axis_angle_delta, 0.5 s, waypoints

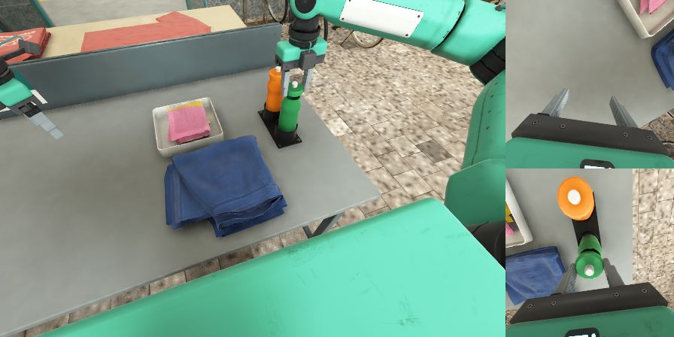R 575 -295 193, -1 -1 -100, 2 -100 1, 50. L 638 330 185, -1 -1 -100, -78 -62 1, 81. Base. Camera 124 -23 540, 55 -18 -82, -32 -95 0

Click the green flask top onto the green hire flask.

right position: 0.6 -0.1 -0.4; rotation: -0.41 -0.91 0.00 0.4; gripper: 4.1
left position: 0.0 0.0 0.0
base: 0.0 0.0 0.0
